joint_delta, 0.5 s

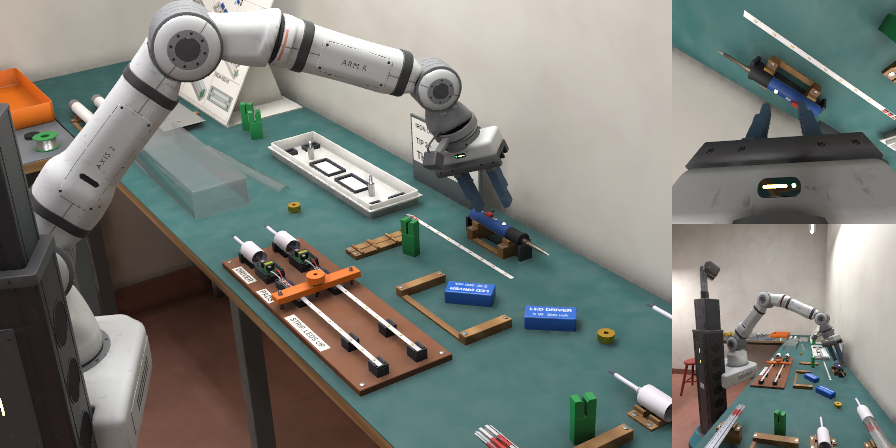R joints 82 36 77 -1 43 -52, 161 -701 76, 5 -39 -92, 50 81 -32, 38. Torso joints 305. Base. Camera -1293 -430 761, 90 -1 -43, -5 -100 -8

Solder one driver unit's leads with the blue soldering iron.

R483516476377523250500 B500500500
